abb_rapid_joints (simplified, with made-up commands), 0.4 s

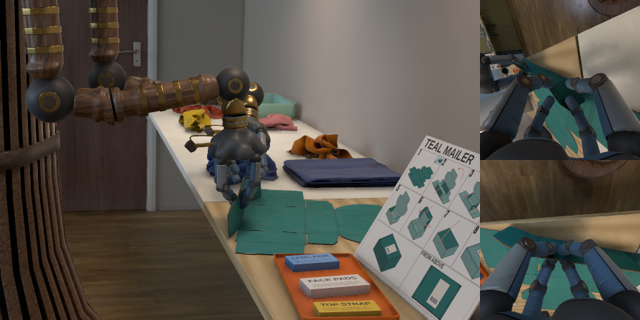R joints 9 -2 -27 103 -2 -96 -42, 521 -93 861, 9 2 -100, 50 86 6, 5, tips 0 -17 175, 9 -3 172, -3 8 179, -10 -3 179. L joints 13 -5 1 95 48 -98 -54, 503 135 877, 6 -74 -67, -71 44 -55, 40, tips 0 29 178, 30 0 179, 0 -30 179, -30 0 179. Torso joints 575. Base. Camera 738 -1822 1323, -12 97 -20, 99 13 3
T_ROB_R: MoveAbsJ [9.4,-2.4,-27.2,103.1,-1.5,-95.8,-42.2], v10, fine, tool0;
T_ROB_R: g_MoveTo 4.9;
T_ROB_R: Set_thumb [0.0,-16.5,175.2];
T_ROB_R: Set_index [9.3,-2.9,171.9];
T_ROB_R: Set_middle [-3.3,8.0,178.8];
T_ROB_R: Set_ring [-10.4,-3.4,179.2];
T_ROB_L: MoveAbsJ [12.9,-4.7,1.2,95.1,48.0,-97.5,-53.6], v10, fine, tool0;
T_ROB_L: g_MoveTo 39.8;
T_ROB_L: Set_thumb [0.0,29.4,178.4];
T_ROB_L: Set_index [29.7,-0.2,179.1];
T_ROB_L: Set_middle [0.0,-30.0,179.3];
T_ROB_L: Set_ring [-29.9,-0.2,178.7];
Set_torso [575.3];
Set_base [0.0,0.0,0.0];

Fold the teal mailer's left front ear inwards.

T_ROB_R: MoveAbsJ [9.4,-2.4,-27.2,102.2,-1.2,-95.6,-42.5], v10, fine, tool0;
T_ROB_R: g_MoveTo 0.0;
T_ROB_R: Set_thumb [0.0,-3.3,166.9];
T_ROB_R: Set_index [-6.5,1.0,161.2];
T_ROB_R: Set_middle [1.0,-23.4,155.7];
T_ROB_R: Set_ring [21.3,0.3,156.9];
T_ROB_L: MoveAbsJ [11.5,-1.8,-0.2,92.4,47.8,-95.3,-51.6], v100, fine, tool0;
T_ROB_L: g_MoveTo 39.7;
T_ROB_L: Set_thumb [0.0,29.9,178.9];
T_ROB_L: Set_index [30.3,-0.3,179.1];
T_ROB_L: Set_middle [0.0,-29.3,178.5];
T_ROB_L: Set_ring [-29.9,-0.6,178.8];
Set_base [-0.2,0.0,0.0];
